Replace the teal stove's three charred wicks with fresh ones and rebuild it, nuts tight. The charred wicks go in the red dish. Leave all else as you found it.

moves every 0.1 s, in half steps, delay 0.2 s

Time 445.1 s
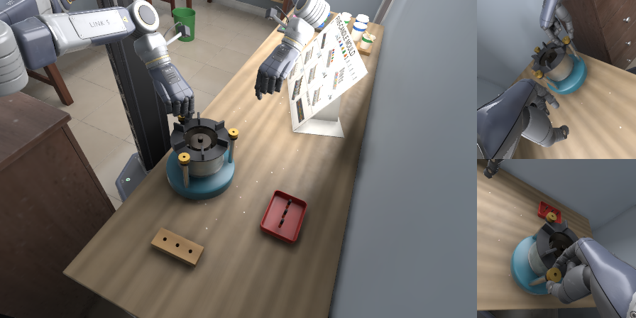C550 R476619384501600500567500426011t515529624i516564625m507545563r490542556l478542550e416556339 L534614409500600500566500575021t515478625i515428625m507457574r490460566l479461560e554559504

R497498503500506500500
hold
hold
Rt503513497i502485496
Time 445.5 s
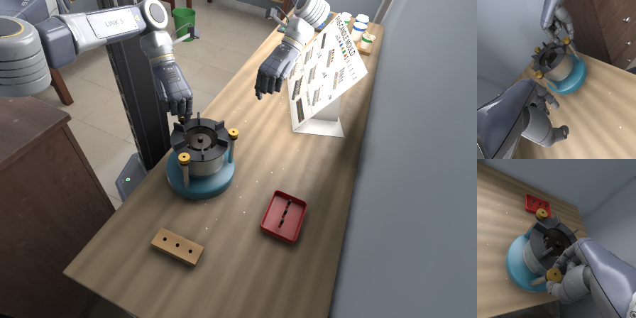C550 R476619384500600500555500416011t515529624i516564625m507545563r490543556l478542550e422557341 L534614409500600500566500575021t515478625i515428625m507457574r490460566l479461560e554559504

R499500503500496500500t500503499i500496499
R499500503500482500500t500499500i500501500
R497500503500464500500t500498500i500502500e457480489
R496500501500442500500t501497500i501503500
